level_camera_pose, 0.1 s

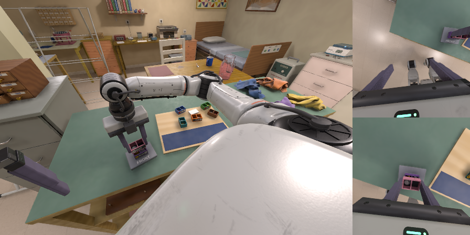R -159 411 272, 1 100 -1, 84 0 54, 57. L -280 270 24, 0 100 0, 66 0 75, 128. Base. Head -48 43. Camera 496, 0 68 73, 100 0 0
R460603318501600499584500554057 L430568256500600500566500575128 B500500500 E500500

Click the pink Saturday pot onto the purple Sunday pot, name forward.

R460603318500600499584500554048
